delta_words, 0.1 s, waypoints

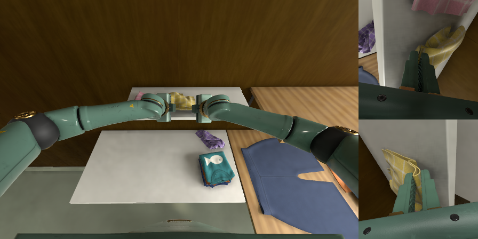R 72 461 481, -28 67 69, 0 71 -70, 11. L -36 460 486, 27 67 69, 1 -71 70, 3. Base. Head 0 48. Camera 1645, 0 74 67, 100 0 0

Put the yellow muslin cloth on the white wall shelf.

R right 1 near 2 tipnear 1 close 5 L right 1 near 3 tipaway 0 close 3 B500500500 E499500
